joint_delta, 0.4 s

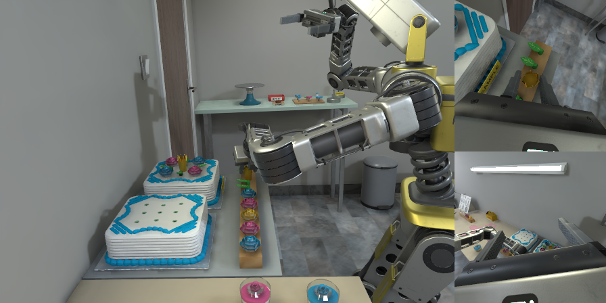R joints 81 47 -24 133 -98 65 19, 353 -71 1360, 57 82 -9, 80 -53 27, 110. L joints 70 33 -86 101 -117 46 15, 499 -8 918, 36 -56 -74, -84 -54 -1, 37. Torso joints 428. Base. Camera 114 1044 1344, 38 -87 -31, -92 -38 -5

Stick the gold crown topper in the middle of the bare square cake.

L500500500500500500500495
